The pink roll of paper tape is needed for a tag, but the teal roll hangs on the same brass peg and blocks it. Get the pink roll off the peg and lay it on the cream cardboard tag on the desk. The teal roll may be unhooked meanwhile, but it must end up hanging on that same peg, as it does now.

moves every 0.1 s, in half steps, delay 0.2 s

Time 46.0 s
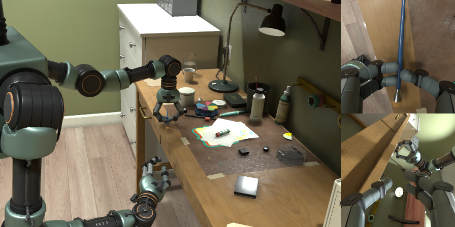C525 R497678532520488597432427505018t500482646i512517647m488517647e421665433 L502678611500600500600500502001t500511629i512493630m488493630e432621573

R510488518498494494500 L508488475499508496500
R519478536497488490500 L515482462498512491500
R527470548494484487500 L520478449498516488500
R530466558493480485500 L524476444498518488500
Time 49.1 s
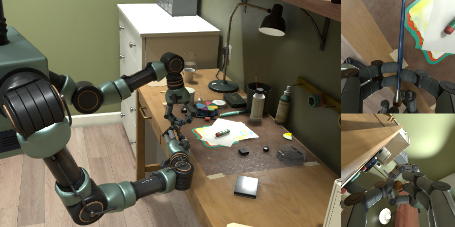C525 R510666566494492600423437491011t500486646i512514647m488514647e449661462 L516666583520598494593479471001t500511629i512493630m488493630e434630556

Rt500505500i500494500m500494500
Rt500505500i500494500m500494500
Rt500504499i500497499m500497499
Rt500511494i500493496m500492495
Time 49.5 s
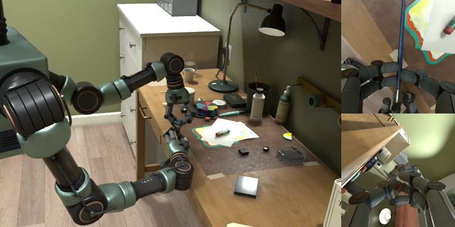C525 R510666566494492600423437491000t500491646i512508647m488508647e449661462 L516666583520598494593479471001t500511629i512493630m488493630e434630556

Rt500517490i500489493m500486492
Rt500518489i500488493m500484491
Rt500517490i500489495m500483492
hold
Rt500516491i500491496
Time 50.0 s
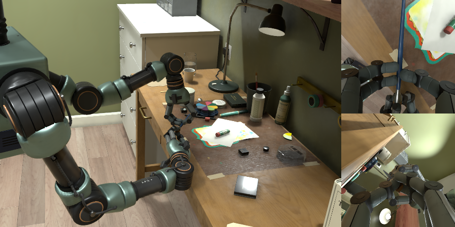C525 R510666566494492600423437491000t500495644i512501643m488507646e449661463 L516666583520598494593479471001t500511629i512493630m488493630e434630556

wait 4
Lt500499500i500502499m500501499
Lt500499500i500501500m500501500
Lt500502500i500498500m500498500
Lt500503500i500497500m500497500
Lt500505500i500494500m500494500
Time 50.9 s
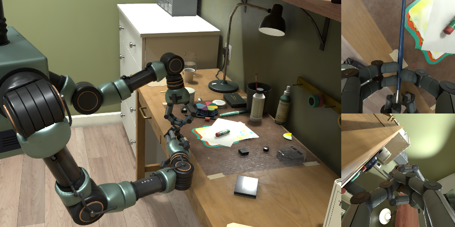C525 R510666566494492600423437491000t500495644i512500644m488507646e449661463 L516666583520598494593479471002t500511629i512493631m488493630e434630556

Lt500508500i500489500m500490500
Lt500506500
hold
hold
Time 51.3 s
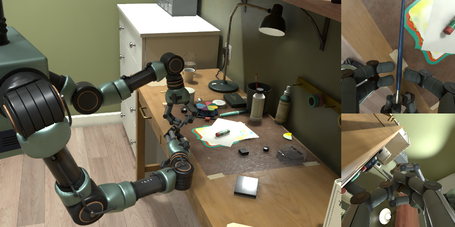C525 R510666566494492600423437491000t500495644i512500644m488507646e449661462 L516666583520598494593479471016t500518629i512485630m488485630e434630556

hold
Lm500499500
Rm500482491
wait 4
L497492500
L494482499
L488470502499500498500
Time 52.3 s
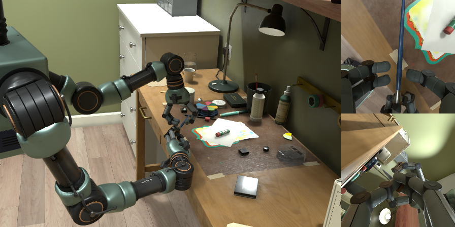C525 R510666566494492600423437491000t500495644i512500644m488507646e449661462 L516666583520598494593479471022t500520629i512481631m488481630e434630556

L483460504498500494500
L471456509496500485500
Rt500515492 L459452510492500475500
L455456511491500474500
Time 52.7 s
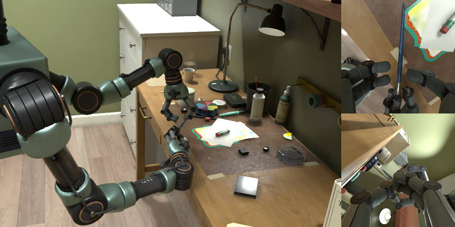C525 R510666566494492600423437491000t500495644i512500644m488507646e449661462 L514661583522597494593477471022t500520629i512481631m488481630e433631556

L465464508492500478500
L478476505496500485500
hold
hold
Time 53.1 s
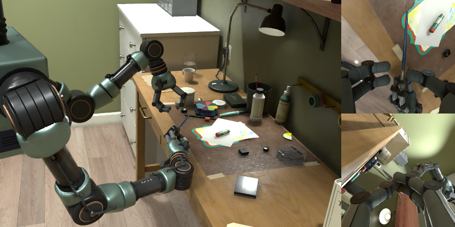C525 R510666566494492600423437490000t500495644i512500644m488507646e449661462 L507652585538592489588460473022t500520629i512481631m488481630e426639558

L499498498
hold
R507490499500504500500
R523480499501508502500
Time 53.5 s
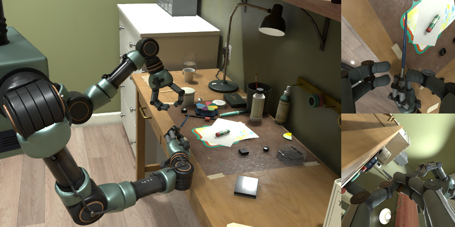C525 R510666566494492600423437491000t500495644i512500644m488507646e449661462 L506651586541591488586458473022t500520629i512481631m488481630e425640558

R546464499503516500500
R570448497504526502500
R587440495507532502500
R592440492507534502500
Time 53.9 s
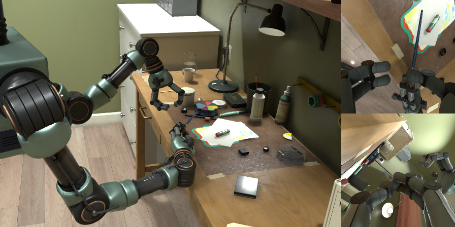C525 R517661566502491600423437496000t500495644i512500644m488507646e450661463 L506651586540591488587458473022t500520629i512481631m488481630e425640558

R593446487505534503500
R597452485505534503500
R600460482507534502500m500481490
R599468478507534502500
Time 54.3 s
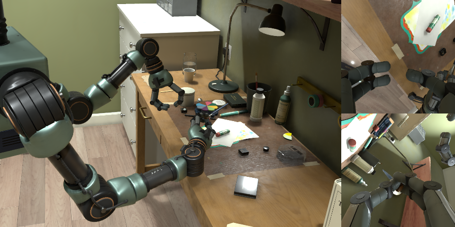C525 R537650565526487596425435511000t500495644i512500644m488507646e455659464 L506651586540591488587458473022t500520629i512481631m488481630e425640558

R598472474505534503500
R598472471505534503500
R595472468507534502500
R593474465507534502500
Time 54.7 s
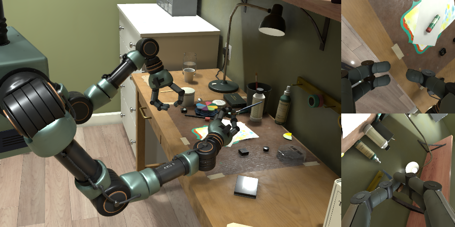C525 R559643560547484587431433526000t500495644i512500644m488507646e464656465 L506651586540591488587458473022t500520629i512481631m488481630e425640558

R580478468504530502500
R561482473503524503500
R536488483501516502500
R514492491
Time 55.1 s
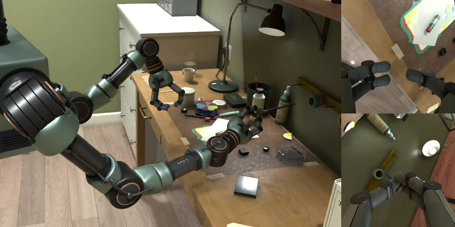C525 R578639553565482574438431537000t500495644i512500644m488507646e472651466 L506651586540591488587458473022t500520629i512481631m488481630e425640558

hold
hold
hold
hold
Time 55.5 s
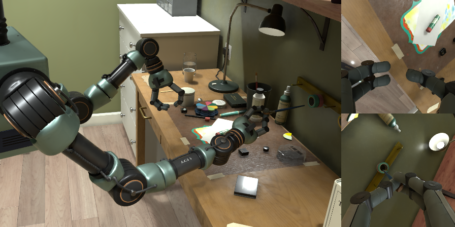C525 R581638551569482570441430540000t500495644i512500644m488507646e474649467 L506651586540591488587458473022t500520629i512481631m488481630e425640558

hold
R496494501
R494492502
hold
R496496498t500514493
hold
R499496498
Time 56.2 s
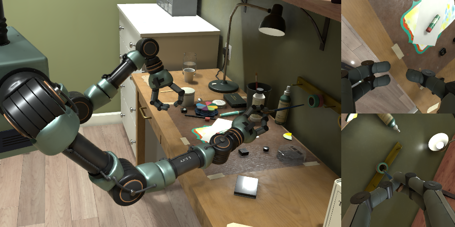C525 R581638552569482570441430540000t500495644i512500644m488507646e474649467 L506651586540591488587458473022t500520629i512481631m488481630e425640558

R504494505
R510492509
R521490519
R529492525
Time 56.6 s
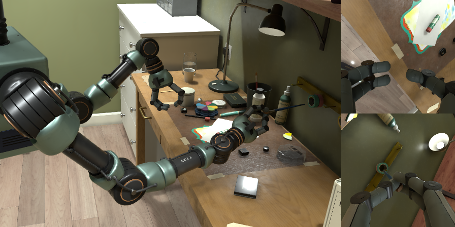C525 R582637553569482570441430540000t500494644i512500644m488507646e474649468 L506651586540591488587458473022t500520629i512481631m488481630e425640558

R532492523
R530494514
R530494509
R526494507
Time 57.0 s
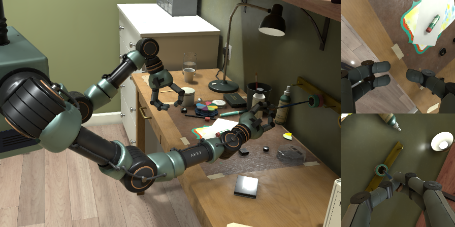C525 R588637557569481570441430540000t500494644i512500644m488507646e480642472 L506651586540591488587458473022t500520629i512481631m488481630e425640558

R519490497
R509484490
R503480487502500499500
R498478491m500480489
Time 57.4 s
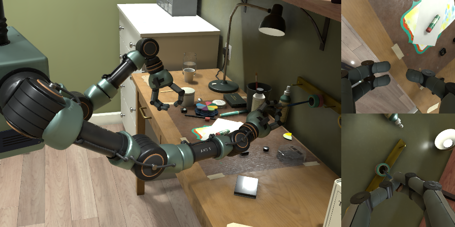C525 R593636558569482570441430540000t500494644i512500644m488507646e486634474 L506651586540591488587458473022t500520629i512481631m488481630e425640558

R496478495502500499500
R494478499500500497500
R491480502502500496500
R485484504502500496500
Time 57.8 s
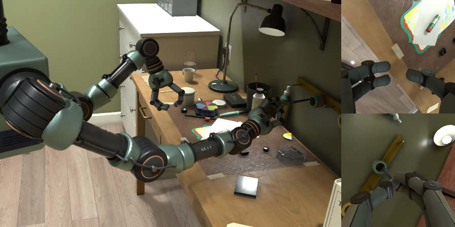C525 R594632557569480570440430539000t500494644i512500644m488507646e486635473 L506651586540591488587458473022t500520629i512481631m488481630e424640558

R474490500502500496500
R465494495
R461496491
R462496485502500499500
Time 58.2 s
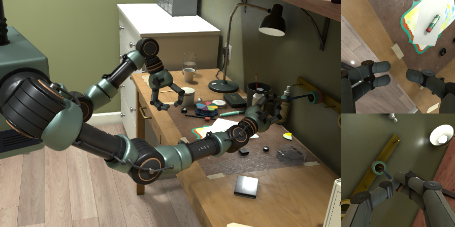C525 R591630557568478570438431539000t500494644i512500644m488507646e484637473 L506651586540591488587458473022t500520629i512481631m488481630e425640558

R474496472
R487496456500500497500
R502494443
R509498438
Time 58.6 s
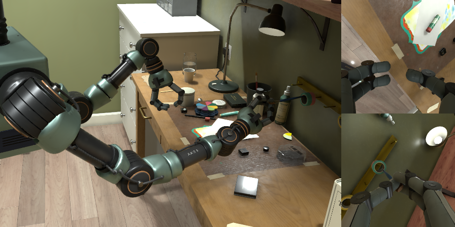C525 R585630554568477569438431538000t500494644i512500644m488507646e478645470 L506651586540591488587458473022t500520629i512481631m488481630e425640558

R510496437
R510496440
R507494455
R504494473
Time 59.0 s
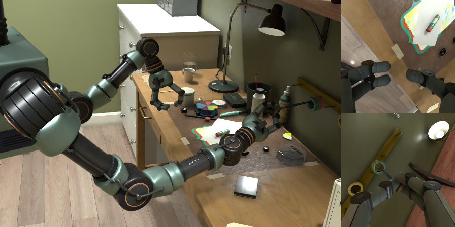C525 R587630541568477570438432538000t500494644i512500644m488507646e478648462 L506651586540591488587458473022t500520629i512481631m488481630e425640558

R500496487
hold
hold
hold
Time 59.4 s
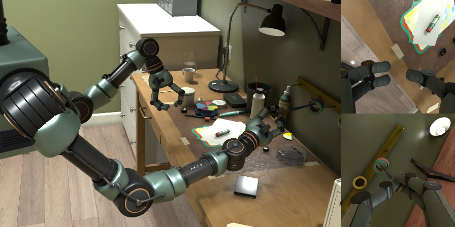C525 R588630536568477570437432538000t500494644i512500644m488507646e479649457 L506651586540591488587458473022t500520629i512481631m488481630e424640558

hold
R496496501503502500500
R495498504
R494500505502504499500
R492500506500504497500
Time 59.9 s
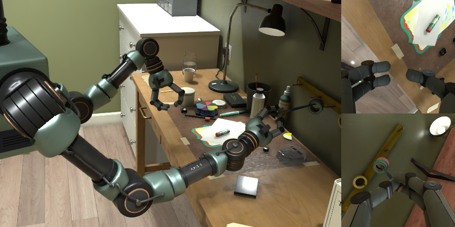C525 R588630536568476569438431538000t500494644i512500644m488507646e479649457 L506651586540591488587458473022t500520629i512481631m488481630e425640558

R491500508500506497500
R492498509500506497500
R491498510502508496500
R489500512502508496500
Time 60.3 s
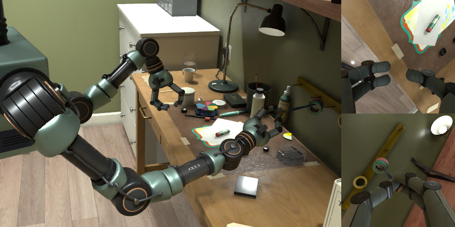C525 R587631538570475566438432540000t500494644i512500644m488507646e477650459 L506651586540591488587458473022t500520629i512481631m488481630e425640558

R489502512502508496500
R490500513502508496500
R492502512500508497500
R492502512500508497500
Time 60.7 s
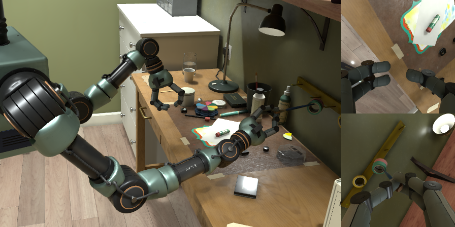C525 R586631540573472562439433542000t500494644i512500644m488507646e475650462 L506651586540591488587458473022t500520629i512481631m488481630e425640558

R491502510500508497500
R492500509502508496500
R494500508500506497500
R495498507500506497500
